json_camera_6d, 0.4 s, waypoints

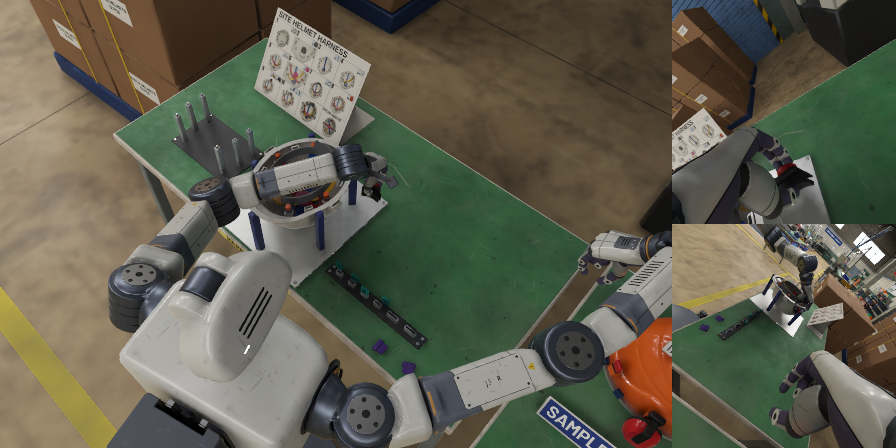R 540 106 1161, 0 57 82, -79 -51 35, 11, tips 15 28 125, 16 65 125, 6 44 74, -10 41 66, -22 39 59. L 99 -98 1464, 1 56 83, -52 71 -48, 24, tips 15 -25 124, 23 -65 125, 6 -65 125, -10 -42 56, -22 -42 51. Base. Camera 2113, 0 -56 -83
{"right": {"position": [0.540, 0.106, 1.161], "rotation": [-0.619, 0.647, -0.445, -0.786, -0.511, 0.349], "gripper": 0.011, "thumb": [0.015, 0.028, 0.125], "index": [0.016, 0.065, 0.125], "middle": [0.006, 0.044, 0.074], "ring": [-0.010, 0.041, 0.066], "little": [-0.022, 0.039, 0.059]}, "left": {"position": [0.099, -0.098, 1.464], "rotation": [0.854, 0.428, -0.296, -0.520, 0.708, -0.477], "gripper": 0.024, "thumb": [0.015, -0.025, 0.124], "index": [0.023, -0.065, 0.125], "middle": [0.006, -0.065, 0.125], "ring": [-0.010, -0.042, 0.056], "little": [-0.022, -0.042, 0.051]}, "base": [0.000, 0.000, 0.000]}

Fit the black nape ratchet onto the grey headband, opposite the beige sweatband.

{"right": {"position": [0.540, 0.106, 1.161], "rotation": [-0.619, 0.647, -0.445, -0.786, -0.511, 0.349], "gripper": 0.012, "thumb": [0.015, 0.028, 0.125], "index": [0.015, 0.066, 0.125], "middle": [0.006, 0.044, 0.074], "ring": [-0.010, 0.041, 0.066], "little": [-0.022, 0.039, 0.059]}, "left": {"position": [0.005, -0.232, 1.450], "rotation": [0.748, 0.546, -0.376, -0.663, 0.621, -0.417], "gripper": 0.009, "thumb": [0.018, -0.049, 0.117], "index": [0.022, -0.054, 0.122], "middle": [0.006, -0.052, 0.120], "ring": [-0.010, -0.042, 0.056], "little": [-0.022, -0.042, 0.051]}, "base": [0.000, 0.000, 0.000]}
